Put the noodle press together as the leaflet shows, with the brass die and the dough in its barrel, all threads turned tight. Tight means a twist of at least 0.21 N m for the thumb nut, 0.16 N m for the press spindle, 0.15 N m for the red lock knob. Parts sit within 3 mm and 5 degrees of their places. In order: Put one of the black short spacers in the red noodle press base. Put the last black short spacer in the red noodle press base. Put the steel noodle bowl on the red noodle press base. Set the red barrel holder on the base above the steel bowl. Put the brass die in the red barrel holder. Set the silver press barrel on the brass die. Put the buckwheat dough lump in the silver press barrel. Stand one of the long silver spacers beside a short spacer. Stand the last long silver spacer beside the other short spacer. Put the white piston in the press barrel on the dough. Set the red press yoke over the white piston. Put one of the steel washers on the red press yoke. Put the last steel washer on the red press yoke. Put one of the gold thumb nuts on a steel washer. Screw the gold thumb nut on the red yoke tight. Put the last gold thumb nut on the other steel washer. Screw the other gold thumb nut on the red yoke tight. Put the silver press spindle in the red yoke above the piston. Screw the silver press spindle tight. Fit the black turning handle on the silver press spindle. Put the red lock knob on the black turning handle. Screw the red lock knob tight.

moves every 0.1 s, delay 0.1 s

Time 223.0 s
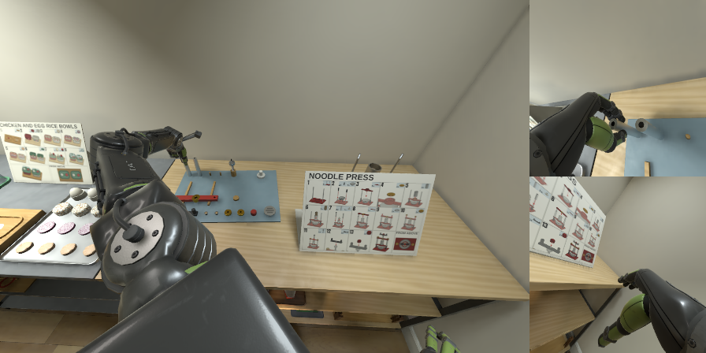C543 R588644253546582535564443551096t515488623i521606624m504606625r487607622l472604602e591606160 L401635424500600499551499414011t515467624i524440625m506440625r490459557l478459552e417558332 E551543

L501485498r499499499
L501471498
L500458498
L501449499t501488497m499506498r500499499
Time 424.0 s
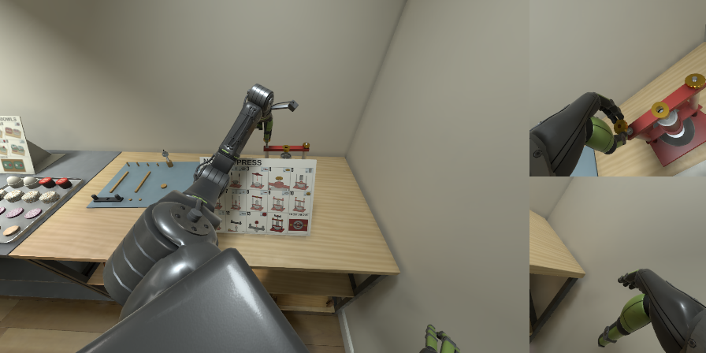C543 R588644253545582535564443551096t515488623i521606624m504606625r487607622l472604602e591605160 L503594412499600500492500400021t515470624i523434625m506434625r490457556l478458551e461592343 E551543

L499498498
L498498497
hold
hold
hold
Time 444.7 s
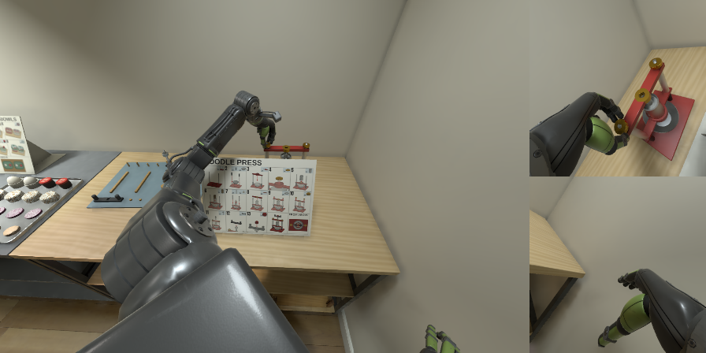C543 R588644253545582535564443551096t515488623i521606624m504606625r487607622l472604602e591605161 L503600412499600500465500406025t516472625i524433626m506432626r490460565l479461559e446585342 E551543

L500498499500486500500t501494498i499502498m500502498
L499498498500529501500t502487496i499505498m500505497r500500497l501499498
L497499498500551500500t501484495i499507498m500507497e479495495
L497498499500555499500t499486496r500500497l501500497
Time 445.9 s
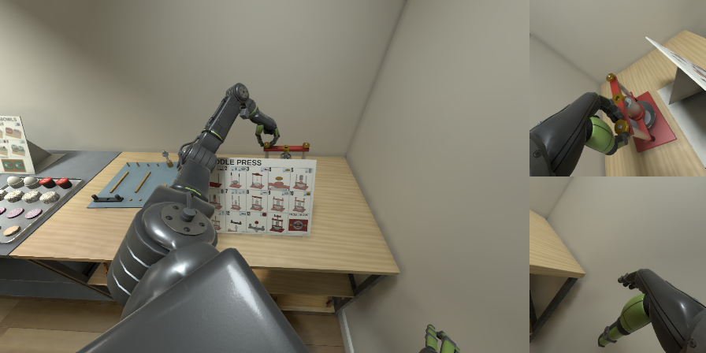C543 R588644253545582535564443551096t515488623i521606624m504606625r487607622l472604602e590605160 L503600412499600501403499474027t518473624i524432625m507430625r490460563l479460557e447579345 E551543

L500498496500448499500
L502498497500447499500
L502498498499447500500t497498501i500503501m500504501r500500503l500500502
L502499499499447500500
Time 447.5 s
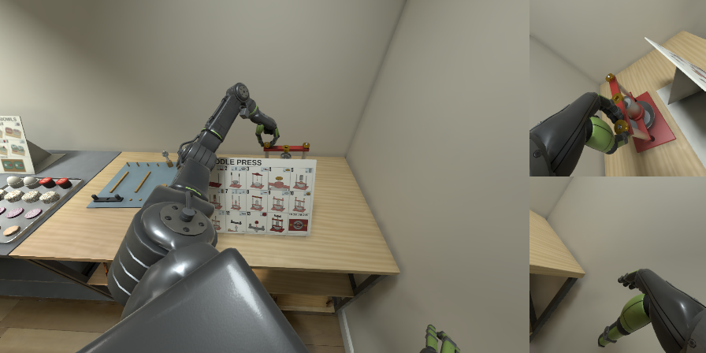C543 R588644253545582535564443551096t515488623i521606624m504606625r487607622l472604602e591605160 L503600412499600501400499490025t519472624i524433625m506431625r491460564l478460557e450577347 E551543

L499497497500452499500e472516485
L500497497500449499500
L502498498499448499500e493510493
L502499498500447500500t497498500i500504500m500504500r499500503l501500503
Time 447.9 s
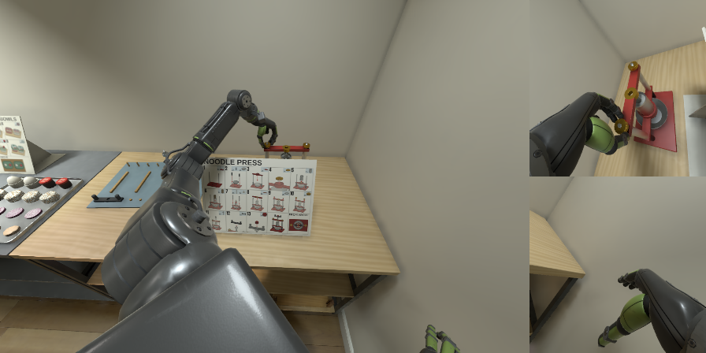C543 R588644253545582535564443551096t515488623i521606624m504606625r487607622l472604602e591605161 L503600412499600501431500427027t518473624i524431625m506430625r491460563l478460557e442582342 E551543

L502500498500446500500m500505500
L501499499500450500500i500501500m500505500
L500498499500486500500t500497500m500500499
L499499498499529501500t502490497i499503499m500503498r500499498l500500498
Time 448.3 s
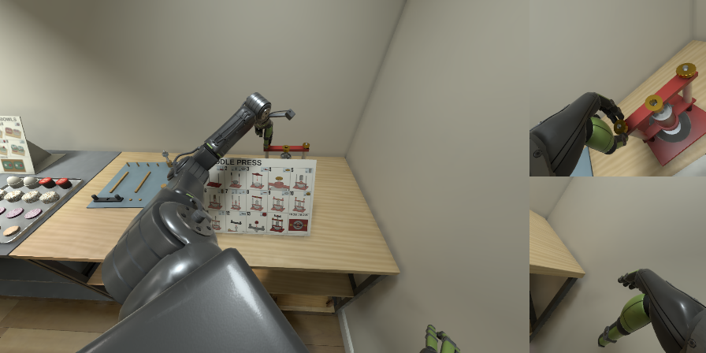C543 R588644253545582535564443551096t515488623i521606624m504606625r487607622l472604602e591605161 L503600412500600501496501400024t515472624i524434625m506433626r490460566l479461560e447585343 E551543

L498499498499549500500t502484495i499507498m500506497r500500497
L498498499500553499500t500484495m500507498l501500497
L499498500500553499500t499486496i499508498m500508498r500500497
L500498500501553499500r500500497l501499498
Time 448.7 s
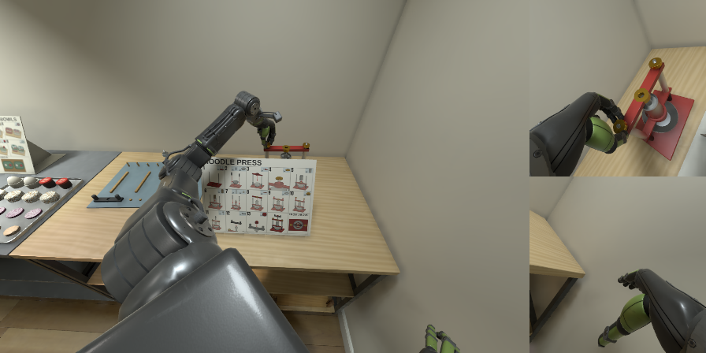C543 R588644253545582535564443551096t515488623i521606624m504606625r487607622l472604602e591605161 L503600412499600500432499427020t518469624i524434625m506433625r490460564l479460557e442581343 E551543

L500498500501552499500r500500497l500500498
L500498501500550500500i499506499r500500497l500500498
L501497500500540499500
L502497499500521499500t498485495r500499497l500499498
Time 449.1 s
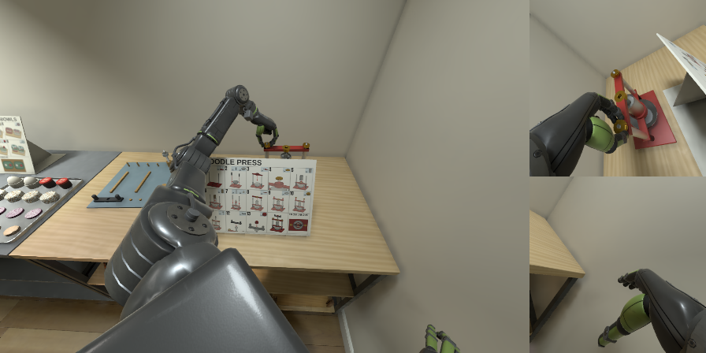C543 R588644253546582535564443551096t515488623i521606624m504606625r487607622l472604602e591605161 L503600412499600501400499492020t518470624i524435625m507434625r490460560l479460554e454575349 E551543

L501497499500507499500
hold
Lt497485495i499506498m499506498r500499498l500499498
L501498499500491500500t498492498i500504499m500503499r500499499l500500499
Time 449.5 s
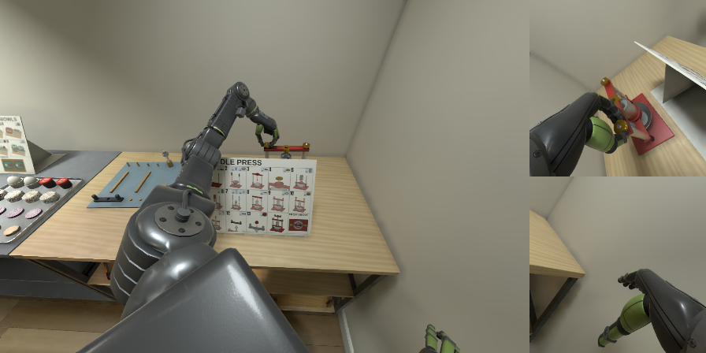C543 R588644253545582535564443551096t515488623i521606624m504606625r487607622l472604602e591605161 L503600412500600500400500503020t518470624i524435625m506434625r490459557l478459552e456574349 E551543

L501498499500472500500t500499500i500501500m500501500r500500501l500500501
L501497499500458500500t501502500i500498500m500498500e466518484
L501497498500451499500t501503500i499495500m500496500e476521485
L501498498500448500500
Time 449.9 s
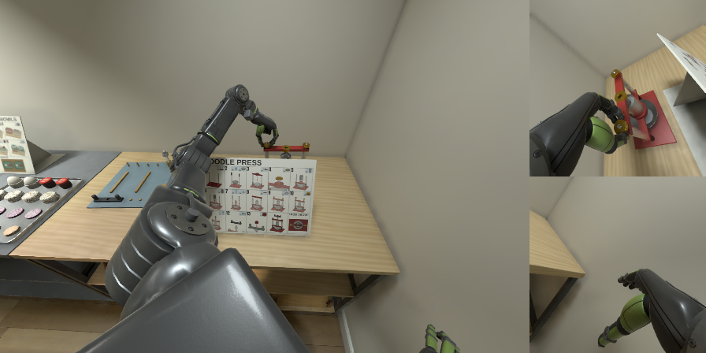C543 R588644253545582535564443551096t515488623i521606624m504606625r487607622l472604602e591605161 L503600412499600500409499459024t518472624i524434625m506433625r490459558l478459553e445581344 E551543

L501498498500446500500i500498500e494513492
L502498498500446500500t497497500i500504500m500505500r500501508l501502506
L502499498500445500500m500505500
L501498498500452500500i500505500m500505500l501501505
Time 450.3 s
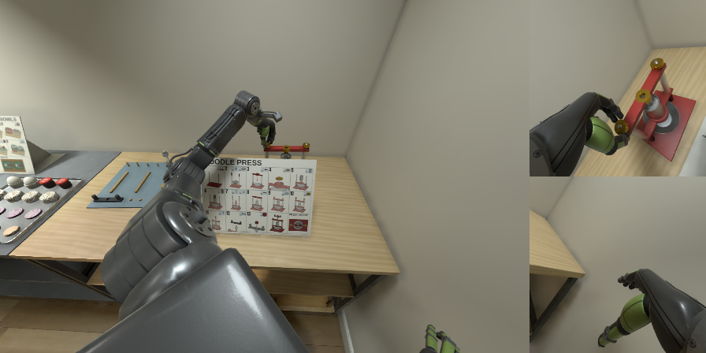C543 R588644253545582535564443551096t515488623i521606624m504606625r487607622l472604602e591605161 L503600412499600500467500406024t517472624i523433625m506433625r490460563l479460557e447586343 E551543

L500498498500491500500t500496499i500501500m500502499r500499501
L499499498500532501500t501490497i500503498m499505497r500499498l500500498
L497499498500551500500t502484495i499505498m499508497r500500497
L498498499500555499500i499506498m500507497r500500497l501500497
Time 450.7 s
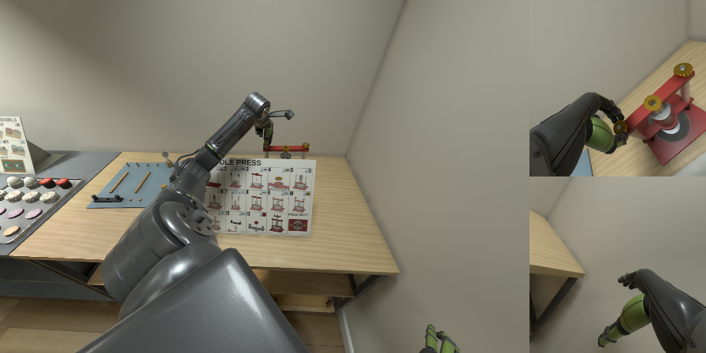C543 R588644253545582535564443551096t515488623i521606624m504606625r487607622l472604602e590605160 L503600412498600500463500407020t517470624i524435625m506433625r490459565l479461558e443584342 E551543

L499498500500555499500t498487496m500508497r500500497l501499497
L500498500500553500500t498490497i499506499m500507498l501500498
L501498500500551499500t499496499i500502500m500502500r500500501l500500501
L501498501500550499500t500501500i500499500m500499500
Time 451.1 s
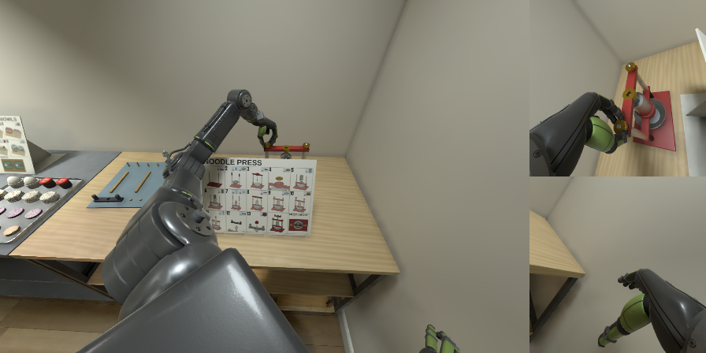C543 R588644253545582535564443551096t515488623i521606624m504606625r487607622l472604602e591605161 L503600412498600500408499462019t518469624i523436625m506434625r490460561l479460555e448579346 E551543

L501498500501525499500t500502500i500496500m500496500
L501498499501485499500t498501500l500500501
L499498498500459500500i500499500m500498500e470517486
L500497496500451500500e479522485
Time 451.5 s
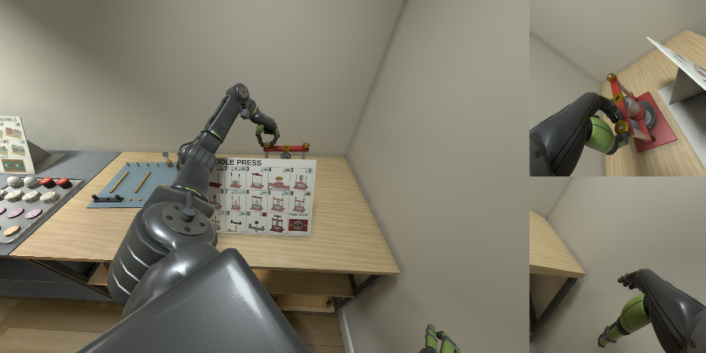C543 R588644253545582535564443551096t515488623i521606624m504606625r487607622l472604602e591605160 L503600412499600501407499464026t518473624i523432625m506431625r490460563l479461557e447580345 E551543

L501498496500448500500e490520488
L502499498500446499500t500499499e498514493
L502499499500445500500t497501500i500503500m500504500r500500503l500500502
L501499499499445500500t497502501
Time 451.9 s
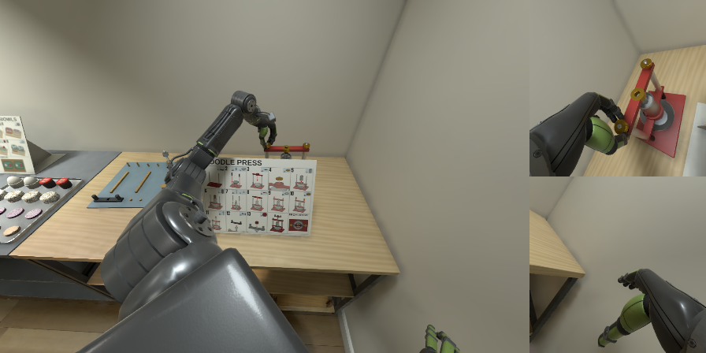C543 R588644253545582535564443551096t515488623i521606624m504606625r487607622l472604602e591605161 L503600412499600501452500412025t518472624i523433625m506431625r490460563l479461557e446586342 E551543

L501498499500458500500t498503501i500498501m500504501
L501498498500500500500t500497500i500501500m500501500
L499499498500538500500t501490497i499504499m500503498r500500498l500500498
L497499498500553500500t501484496i499507498m500506497r500500497
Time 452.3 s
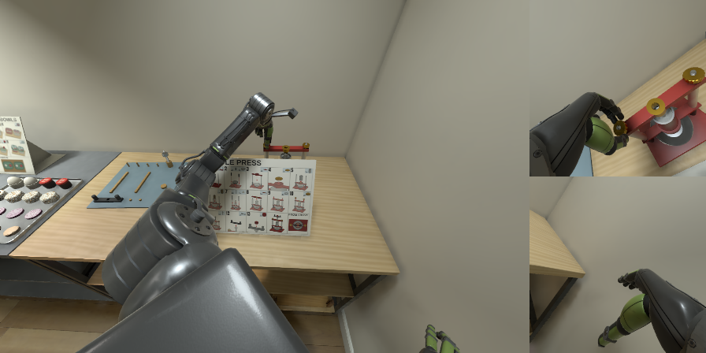C543 R588644253545582535564443551096t515488623i521606624m504606625r487607622l472604602e590605160 L503600412499600500478500402024t515473624i524434625m506434626r490460566l479461559e445586342 E551543

L499498498500555500500t500485496i499507498m500506497l501500497
L500497499500554500500i499509497m500508497r500500497e506491506
L501497499500553499500t499491497i499506498m500506498r500500498
L501498499500551499500t500497499i500501500m500501500r500500501l500500501
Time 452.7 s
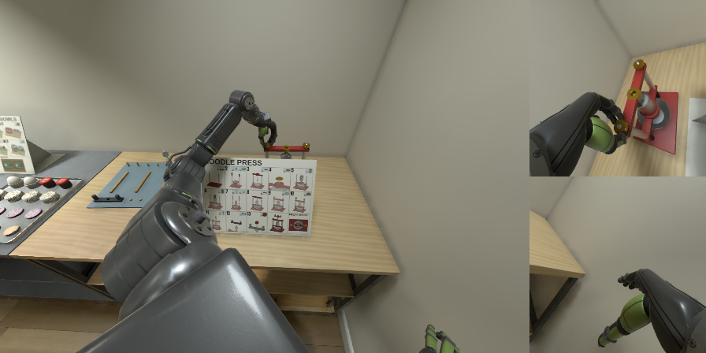C543 R588644253545582535564443551096t515488623i521606624m504606625r487607622l472604602e591605160 L503600412498600500414499449021t517470624i524435625m506434624r490460562l479461556e447581344 E551543

L501498499500547499500t500501500i500498501m500498501
L501497499501516499500t500502500i500496500m500496500l499500501
L501498498501478500500i500497500
L498498498500456500500m500499500
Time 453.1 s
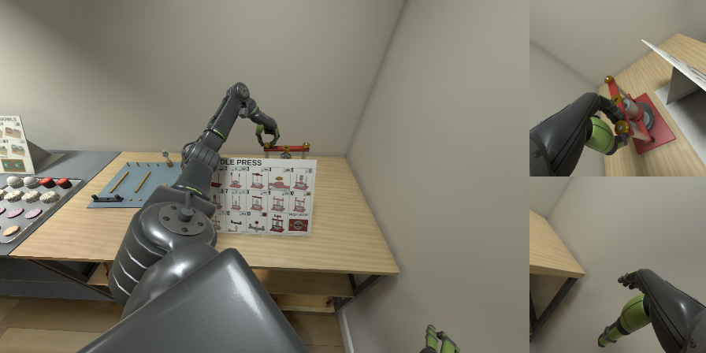C543 R588644253545582535564443551096t515488623i521606624m504606625r487607622l472604602e590605160 L503600412500600501401500486028t517475624i524432625m506432625r490460564l478461557e450579346 E551543

L499498497500449500500t500498499
L500498497500448500500e484511490
L502498498500448500500t499501500m500499500r500500501l501500501
L502499499500447500500t498499501i500505500m501504500r500500502l501500502
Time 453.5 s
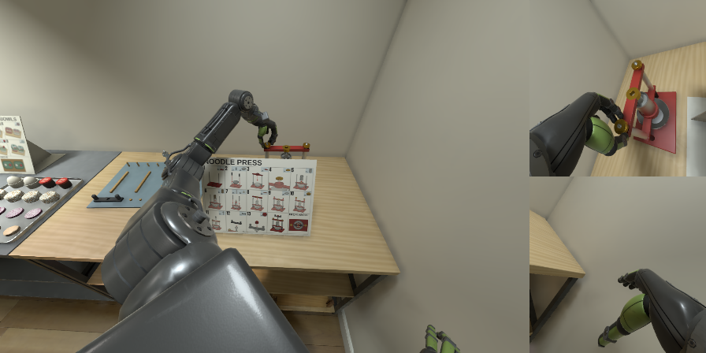C543 R588644253545582535564443551096t515488623i521606624m504606625r487607622l472604602e591605161 L503599412499600500437499422027t517473623i524431625m506431625r490460564l478461557e443584342 E551543

L501499499500446500500
L501499499500462500500t499497500m500504500
L500499498500504500500t500497499m500501499
L498499498500539500500t501491498i499503499m500504498r500500498l500500498
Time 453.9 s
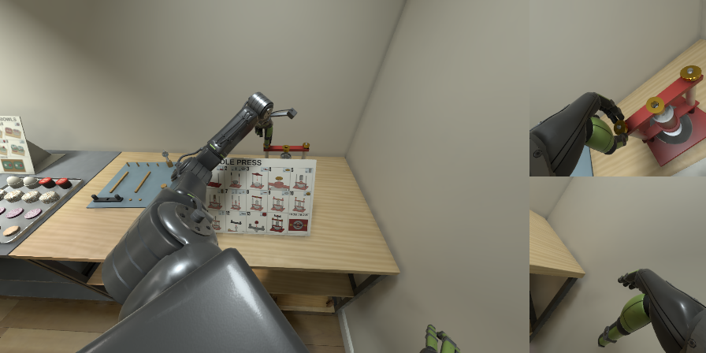C543 R588644253545582535564443551096t515488623i521606624m504606625r487607622l472604602e590605160 L503600412499600500492500400023t515472624i524435625m506433626r490460566l479461559e447585343 E551543

L497498498500552500500t501485496i499506498m500507497r500500497
L498498499500553500500l501500497
L499498500500553499500t499486496i499508498m499509497r500500497
L500498500500553499500t499490497i499506498m500506498r500500498
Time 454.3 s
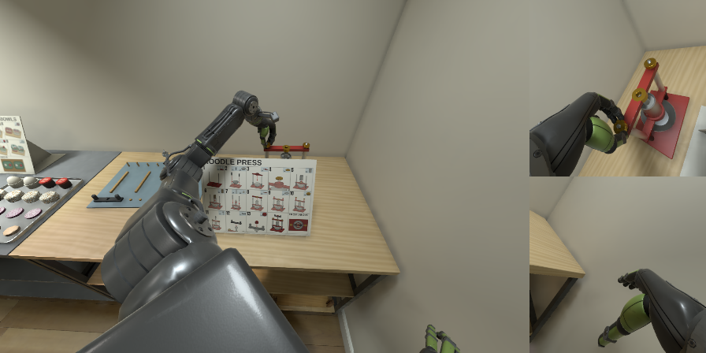C543 R588644253545582535564443551096t515488623i521606624m504606625r487607622l472604602e591605161 L503600412499600500420499440019t517470624i524436625m506434625r491460562l479461556e443581343 E551543

L500498500501552499500t500497499i500501500m500501500r500500501l500500501
L501498501501547499500t500501500i500498500m500498500
L501498500501517499500t499503500i500496500m500496500
L500498499500479499500t498502500l500500501
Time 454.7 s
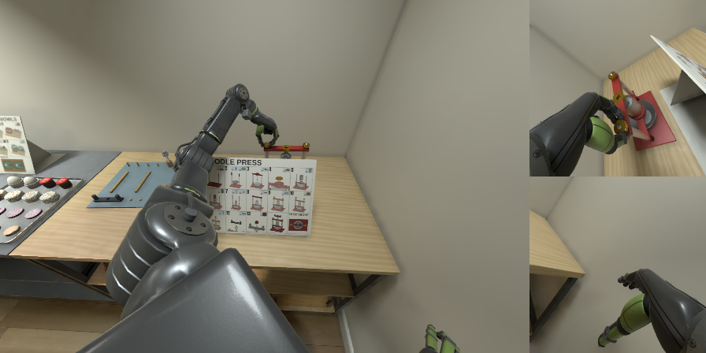C543 R588644253546582535564443551096t515488623i521606624m504606625r487607622l472604602e591605161 L503600412499600501400499494023t519472624i524435625m506433625r491460563l479461557e453576348 E551543

L499498498500457500500m500499500e469517485
L500497496500450500500e480521485
L501497497500447499500i500499500e491519489
L502498498500446500500t499501500r500500501
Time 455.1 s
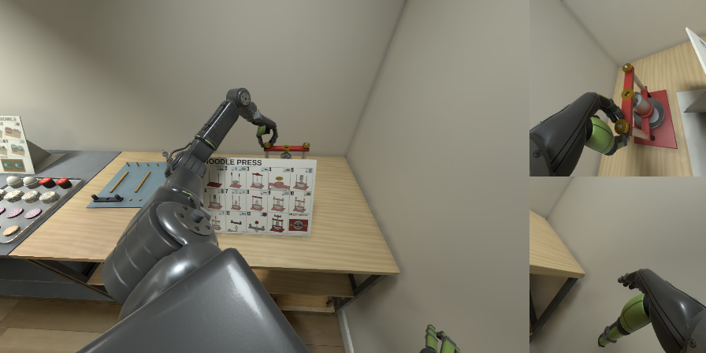C543 R588644253546582535564443551096t515488623i521606624m504606625r487607622l472604602e591605160 L503600412499600500423499436027t517473624i524432625m506431625r491460563l479461557e444584342 E551543

L502499498500446500500t498497500i500504500m500504500r499500503l500500502
L502499499500445500500i500504500
L501498499500465500500i500504500m500499500
L500498498500508500500i499500500m500500499
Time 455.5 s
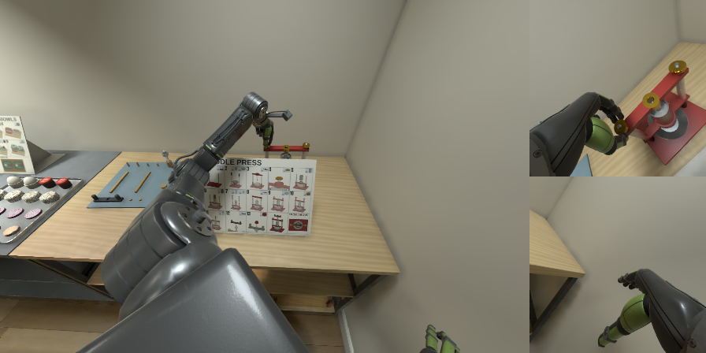C543 R588644253545582535564443551096t515488623i521606624m504606625r487607622l472604602e591605161 L503600412500600500491500400024t514473624i524434625m506433625r490460566l479461559e450586343 E551543

L499499498499542500500t502490497i499502499m500504498r500500498l500500498
L498499498500554500500t503484495i499505498m500508498r500500497
L499498499500555500500i500507498l501500497e495492501
L500498500500554499500t500486496i499508498m500508498r500500497
